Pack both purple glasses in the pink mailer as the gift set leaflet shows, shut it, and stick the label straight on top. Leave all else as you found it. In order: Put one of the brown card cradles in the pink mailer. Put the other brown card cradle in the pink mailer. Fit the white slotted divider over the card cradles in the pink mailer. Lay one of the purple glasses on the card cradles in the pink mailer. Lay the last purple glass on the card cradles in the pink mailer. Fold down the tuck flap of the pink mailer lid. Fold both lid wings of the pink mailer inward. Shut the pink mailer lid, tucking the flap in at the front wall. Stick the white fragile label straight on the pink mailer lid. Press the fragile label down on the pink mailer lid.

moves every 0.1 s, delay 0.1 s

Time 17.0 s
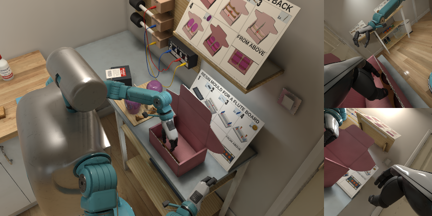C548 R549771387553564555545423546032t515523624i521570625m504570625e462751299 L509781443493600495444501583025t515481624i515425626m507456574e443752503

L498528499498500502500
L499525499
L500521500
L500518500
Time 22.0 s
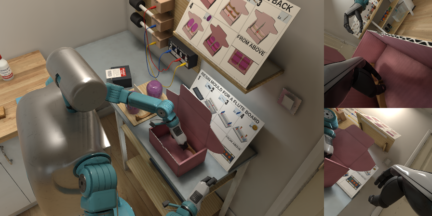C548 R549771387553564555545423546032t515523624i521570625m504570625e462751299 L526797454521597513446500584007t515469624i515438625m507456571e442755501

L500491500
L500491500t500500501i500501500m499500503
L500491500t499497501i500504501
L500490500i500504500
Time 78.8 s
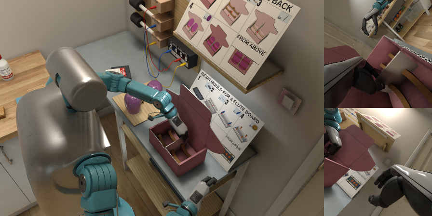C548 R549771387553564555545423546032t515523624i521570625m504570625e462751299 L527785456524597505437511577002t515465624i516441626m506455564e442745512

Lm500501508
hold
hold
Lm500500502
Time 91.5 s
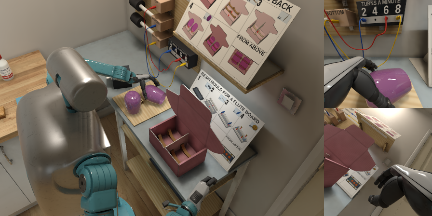C548 R549771387553564555545423546032t515523624i521570625m504570625e462751299 L488788539552579469449499414096t515516622i521391622m504391624e380732532

L495476504504508502500t500513492i500487491m500487491
L498480502507514503500t498510494i500490494
L500484501508517503500t499505496
L500487500508517503500t500502498
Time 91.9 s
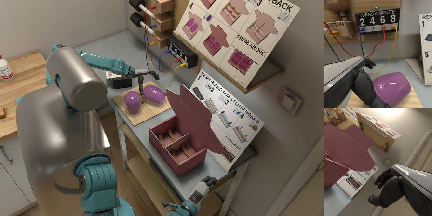C548 R549771387553564555545423546032t515523624i521570625m504570625e462751299 L487779541546583468439503420096t515527615i521379614m504379616e379723535

L500490499508517502500
L499492499508517502500
L499494499508517503500
L500494498508517503500
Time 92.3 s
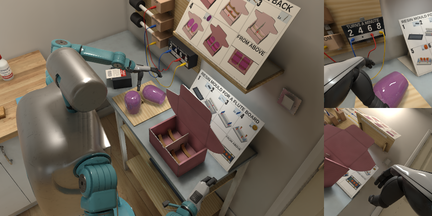C548 R549771387553564555545423546032t515523624i521570625m504570625e462751299 L486775541535588468422509439096t515529613i521377614m504377615e379718537

L501496497508517502500
L500497497508517502500
L500498497508517502500
L501498497508518502500
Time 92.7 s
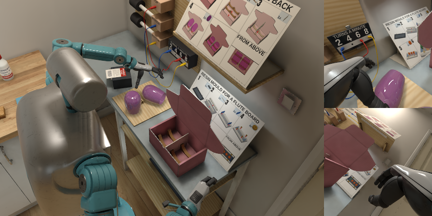C548 R549771387553564555545423546032t515523624i521570625m504570625e462751299 L486773540524593471409511461096t515529613i521377614m504377615e381718537

L502499497508518501500
L502499498508518501500
L502500498507517502500
L503500498507517501500
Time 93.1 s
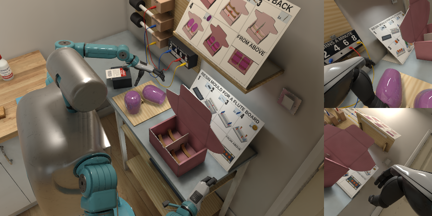C548 R549771387553564555545423546032t515523624i521570625m504570625e462751299 L486773539515596477402512487096t515529613i521377614m504377615e384720537

L504500498507518501500
L504501498507518501500
L505501498507517502500
L506501499508517502500
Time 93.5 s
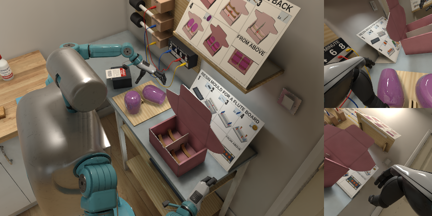C548 R549771387553564555545423546032t515523624i521570625m504570625e462751299 L487773538508598484402511515096t515529613i521377614m504377615e390724537

L507502498508517502500
L508503498508517502500
L508503498507516502500
L506503498506513503500
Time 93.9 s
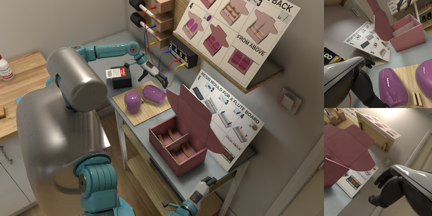C548 R549771387553564555545423546032t515523624i521570625m504570625e462751299 L489774538503600492407506537096t515529613i521377614m504377615e398727537

L504502499504508502500
hold
hold
hold
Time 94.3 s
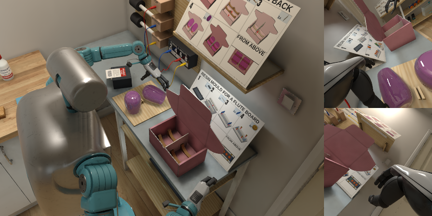C548 R549771387553564555545423546032t515523624i521570625m504570625e462751299 L491775537500600500414500552096t515529613i521377614m504377615e404729536

hold
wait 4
L498510498e496499500
L497519496501499499500
L498522496
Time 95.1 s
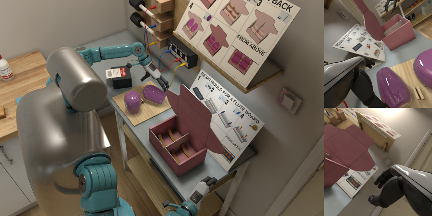C548 R549771387553564555545423546032t515523624i521570625m504570625e462751299 L491777537500600500414500551096t515529613i521377614m504377615e403728537

L500520499500500500500
L500518500
L500515500
L500509500
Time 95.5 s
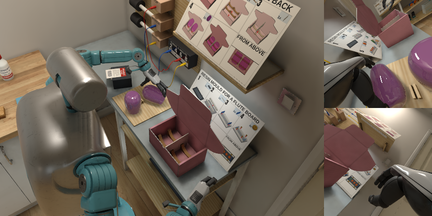C548 R549771387553564555545423546032t515523624i521570625m504570625e462751299 L491786536500600500414500551096t515529613i521377614m504377615e403731535

hold
hold
Lt500497502i500505503m500502502
Lt500495503i500507505m500505504
hold
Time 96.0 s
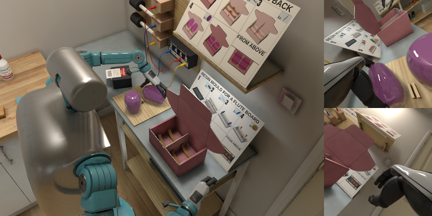C548 R549771387553564555545423546032t515523624i521570625m504570625e462751299 L491787536500600500414500551096t515529613i521378614m504377615e403732535

Li500506504m500505504
Li500500499m500505503
Lt500499501i500499499m500505503
Lt500498502m500506504
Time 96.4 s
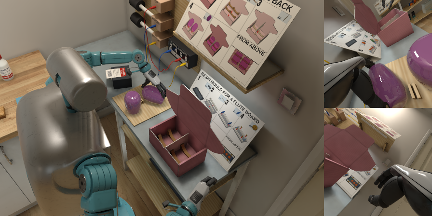C548 R549771387553564555545423546032t515523624i521570625m504570625e462751299 L491787536500600500414500551096t515524616i521384618m504384620e403732535

Lt500496502m500505503
Lt500495503m500505503
Lm500506502
Lt500502499m500505502
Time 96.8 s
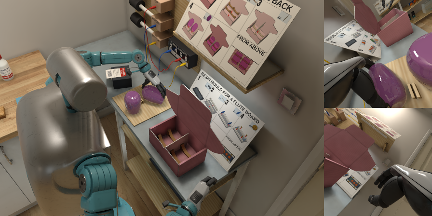C548 R549771387553564555545423546032t515523624i521570625m504570625e462751299 L491787536500600500414500551096t515522618i522382617m504389623e403732535

Lt500500499i500503501m500501500
Lt500496501i500505502
Lt500491503i499507503m500502500
Lm500504500
Lm500505501
Lt500493503i500506503
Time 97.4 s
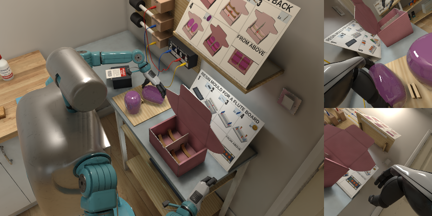C548 R549771387553564555545423546032t515523624i521570625m504570625e462751299 L491787536500600500414500551096t515519619i521385618m504393624e403732535

Lt500493502
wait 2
L500489499
L500476499
L499464499499498498500
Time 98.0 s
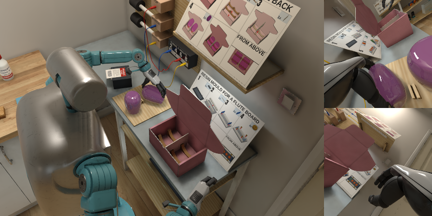C548 R549771387553564555545423546032t515523624i521570625m504570625e462751299 L491784536500600500414500551096t516518619i522384618m504393624e403732535

L497458496498497497500
L495452494497496496500
L493449491496494495500
L493448487496493495500t498495501m501505501
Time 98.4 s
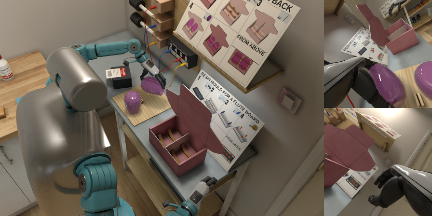C548 R549771387553564555545423546032t515523624i521570625m504570625e462751299 L489766534505600497412506547096t516518619i522384618m504393624e398725538

L493448482495492496500
L494451476495491498500
L494456470495490500500
L496462463496488502500e500487502
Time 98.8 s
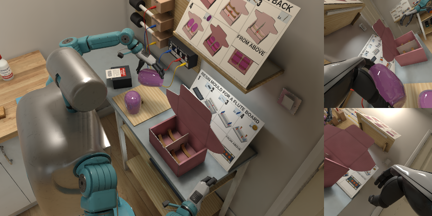C548 R549771387553564555545423546032t515523624i521570625m504570625e462751299 L487745525510599492407512534096t515518619i522384618m504393624e391718539

L498468457496487503500e509491502
L502477452497487504500e521498502
L505485448498487505500
L509493447499487505500
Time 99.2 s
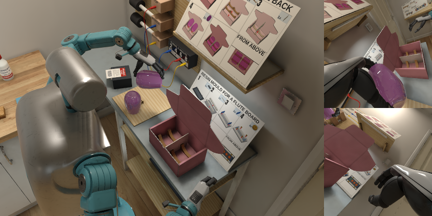C548 R549771387553564555545423546032t515523624i521570625m504570625e462751299 L486733506507599490402509516096t515518619i522385618m504393624e395714540

L511498447500487505500
L515503447501487504500
L518506448502487503500
L521509449502487503500
